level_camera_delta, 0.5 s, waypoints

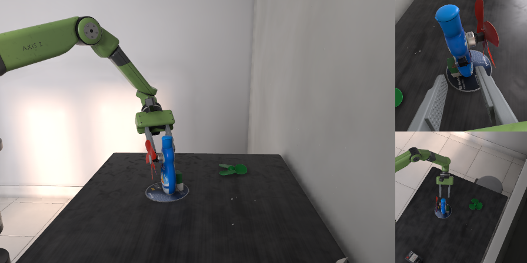R -97 294 808, 29 62 -73, -93 0 -37, 45. Camera 388, 0 28 96, 100 0 0

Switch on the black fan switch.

R508519477500500500500
